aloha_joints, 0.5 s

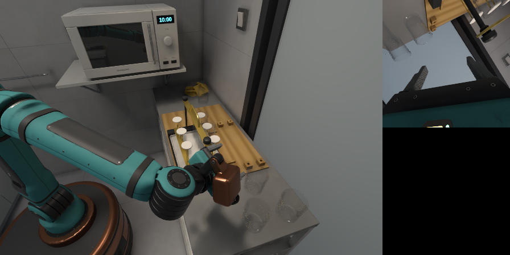R joints 51 9 99 77 61 -77, 687 -481 1012, 91 21 -35, -8 93 37, 95. Base. Camera 421 -724 1420, 39 67 -63, 85 -52 -3
[0.896, 0.159, 1.728, 1.337, 1.057, -1.347, 0.87, 0.000, 0.000, 0.000]

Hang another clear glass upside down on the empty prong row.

[0.956, 0.153, 1.913, 1.858, 0.761, -2.100, 0.87, 0.000, 0.000, 0.000]
